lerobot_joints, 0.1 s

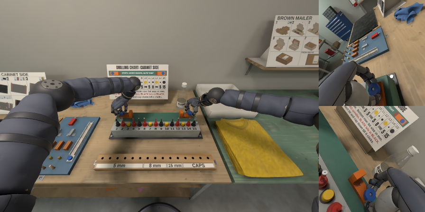R joints 96 49 -109 96 73 -42 31, 610 -198 105, -1 0 -100, 90 43 -1, 23, tips 14 28 124, 25 66 126, 7 66 125, -10 40 61, -21 40 55. L joints 98 17 -119 62 90 -102 148, 612 233 107, 0 0 -100, 28 -96 0, 23, tips 16 -27 125, 24 -65 126, 7 -66 126, -10 -40 61, -21 -40 55. Torso joints 664. Base. Camera 135 0 583, 75 0 -66, -1 -100 0
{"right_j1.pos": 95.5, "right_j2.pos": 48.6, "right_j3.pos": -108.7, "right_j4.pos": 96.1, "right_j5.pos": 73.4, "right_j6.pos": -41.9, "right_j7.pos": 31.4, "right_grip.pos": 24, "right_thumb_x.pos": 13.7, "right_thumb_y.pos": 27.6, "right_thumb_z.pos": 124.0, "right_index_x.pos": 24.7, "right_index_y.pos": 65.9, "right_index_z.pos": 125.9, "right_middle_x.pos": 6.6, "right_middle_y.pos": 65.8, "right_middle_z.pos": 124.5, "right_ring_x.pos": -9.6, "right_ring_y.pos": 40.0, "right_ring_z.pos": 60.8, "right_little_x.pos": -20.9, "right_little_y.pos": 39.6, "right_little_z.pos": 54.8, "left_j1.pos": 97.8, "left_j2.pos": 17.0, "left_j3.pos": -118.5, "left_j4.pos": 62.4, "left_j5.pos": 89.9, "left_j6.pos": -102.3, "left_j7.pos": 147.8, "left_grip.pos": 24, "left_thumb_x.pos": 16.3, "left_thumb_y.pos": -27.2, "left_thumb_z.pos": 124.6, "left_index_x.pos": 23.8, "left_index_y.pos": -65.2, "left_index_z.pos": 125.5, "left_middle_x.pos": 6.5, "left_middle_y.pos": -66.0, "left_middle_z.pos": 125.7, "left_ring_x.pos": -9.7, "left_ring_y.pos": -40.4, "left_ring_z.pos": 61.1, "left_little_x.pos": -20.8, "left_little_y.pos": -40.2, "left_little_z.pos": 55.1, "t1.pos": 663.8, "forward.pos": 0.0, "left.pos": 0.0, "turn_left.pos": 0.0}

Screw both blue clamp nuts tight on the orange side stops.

{"right_j1.pos": 94.7, "right_j2.pos": 46.3, "right_j3.pos": -107.7, "right_j4.pos": 99.9, "right_j5.pos": 57.5, "right_j6.pos": -53.0, "right_j7.pos": 61.2, "right_grip.pos": 8, "right_thumb_x.pos": 17.6, "right_thumb_y.pos": 42.5, "right_thumb_z.pos": 120.0, "right_index_x.pos": 22.7, "right_index_y.pos": 54.4, "right_index_z.pos": 123.0, "right_middle_x.pos": 5.6, "right_middle_y.pos": 58.3, "right_middle_z.pos": 122.6, "right_ring_x.pos": -9.6, "right_ring_y.pos": 40.6, "right_ring_z.pos": 58.1, "right_little_x.pos": -20.9, "right_little_y.pos": 40.1, "right_little_z.pos": 52.8, "left_j1.pos": 100.1, "left_j2.pos": 21.2, "left_j3.pos": -119.6, "left_j4.pos": 73.8, "left_j5.pos": 82.1, "left_j6.pos": -95.9, "left_j7.pos": 138.6, "left_grip.pos": 8, "left_thumb_x.pos": 16.1, "left_thumb_y.pos": -40.3, "left_thumb_z.pos": 121.4, "left_index_x.pos": 22.8, "left_index_y.pos": -59.9, "left_index_z.pos": 124.2, "left_middle_x.pos": 6.4, "left_middle_y.pos": -59.2, "left_middle_z.pos": 123.2, "left_ring_x.pos": -9.7, "left_ring_y.pos": -40.4, "left_ring_z.pos": 58.6, "left_little_x.pos": -20.8, "left_little_y.pos": -40.1, "left_little_z.pos": 53.1, "t1.pos": 664.5, "forward.pos": 0.0, "left.pos": 0.0, "turn_left.pos": 0.0}
